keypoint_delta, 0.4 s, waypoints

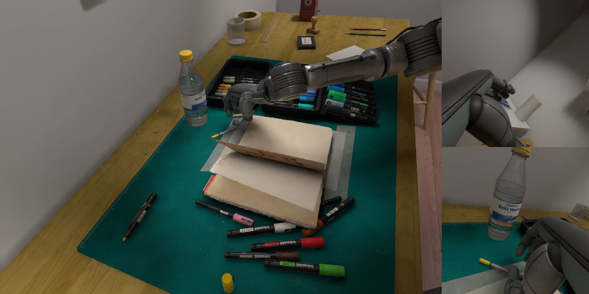R -17 551 693, -35 94 1, -44 -17 88, 9, tips 21 37 128, 21 75 130, 8 52 88, -12 48 79, -26 47 71. L 105 337 -363, -82 0 57, 56 20 80, 114, tips 18 13 147, 25 -124 148, 5 -124 149, -15 -125 145, -33 -123 122. Camera 589, -6 68 73, 100 9 0

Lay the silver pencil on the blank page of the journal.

R475539511533507488536514480t500500500i500500500m500501500r499500500l500500500 L500500500500500500500500500
